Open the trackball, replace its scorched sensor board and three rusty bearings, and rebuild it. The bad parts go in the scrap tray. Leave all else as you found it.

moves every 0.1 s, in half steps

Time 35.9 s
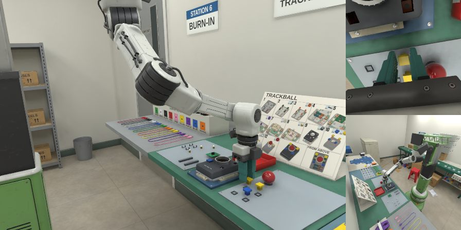C512 R559606452500600500587500550027e489515415

R499470503
R490454508e495476483
R478444520
R459442537
R442450552
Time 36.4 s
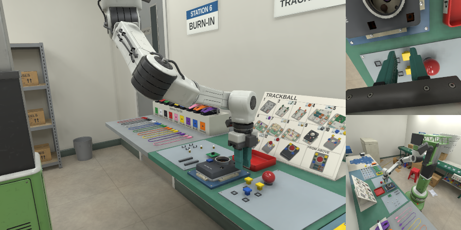C512 R556596455500600500587500550027e486510412

R429462564e475500491
R426474567e477508497
R424486568e480516504
R427498569e482526509
R436514561e486530514
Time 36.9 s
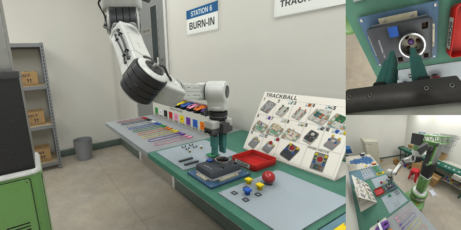C512 R536589473500600500587500550027e480513411

R448530547
R469538526
R489538509
R498530501
R500522500500500500483
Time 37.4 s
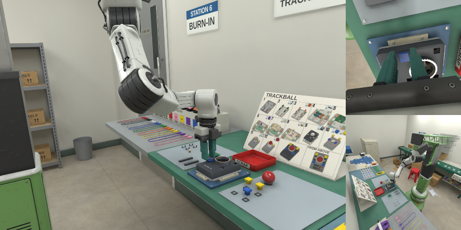C512 R529597480500600500587500550027e477520415

R500512500
R500506500
hold
hold
hold
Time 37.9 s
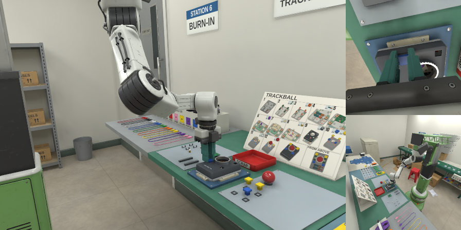C512 R529599480500600500587500550020e477520415

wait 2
R500492500
R500480500
R500458500
R502448495
R515450472
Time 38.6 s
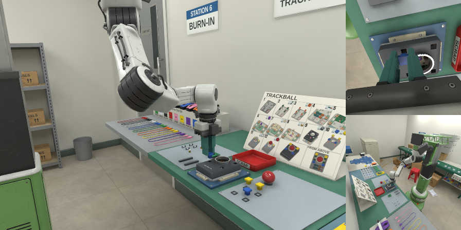C512 R530590479500600500587500550020e477518413

R529460445e499456470
R538480424e494454470
R541498416e490462476
R543514415e491474484
R544524417e495482489
